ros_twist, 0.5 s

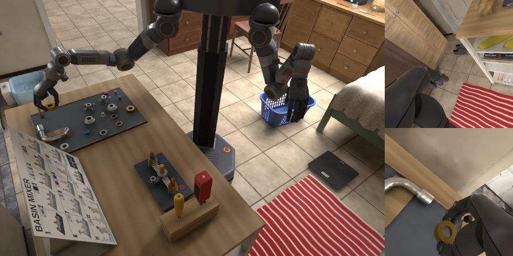R 397 -702 921, 1 0 -100, 70 -72 0, 32, tips 15 22 124, 24 69 125, 7 69 125, -10 42 56, -22 41 52. L 346 350 1017, 0 0 -100, -100 0 0, 96, tips 15 12 123, 21 -106 124, 4 -106 125, -13 -107 122, -28 -104 102. Base. Camera 1220 34 1693, -72 -7 -70, -13 99 4

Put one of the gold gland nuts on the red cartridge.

right_twist: {linear: {x: -0.001, y: -0.001, z: 0.083}, angular: {x: -0.01, y: 0.00, z: 0.00}}
right_gripper: {position: 0.018}
right_thumb: {thumb_x: 0.000, thumb_y: 0.000, thumb_z: 0.000}
right_index: {index_x: 0.000, index_y: 0.000, index_z: 0.000}
right_middle: {middle_x: 0.000, middle_y: 0.000, middle_z: 0.000}
right_ring: {ring_x: 0.000, ring_y: 0.000, ring_z: 0.000}
right_little: {little_x: 0.000, little_y: 0.000, little_z: 0.000}
left_twist: {linear: {x: 0.000, y: 0.000, z: 0.000}, angular: {x: 0.00, y: 0.00, z: 0.00}}
left_gripper: {position: 0.096}
left_thumb: {thumb_x: 0.000, thumb_y: 0.000, thumb_z: 0.000}
left_index: {index_x: 0.000, index_y: 0.000, index_z: 0.000}
left_middle: {middle_x: 0.000, middle_y: 0.000, middle_z: 0.000}
left_ring: {ring_x: 0.000, ring_y: 0.000, ring_z: 0.000}
left_little: {little_x: 0.000, little_y: 0.000, little_z: 0.000}
cmd_vel: {linear: {x: 0.000, y: 0.000}, angular: {z: 0.000}}
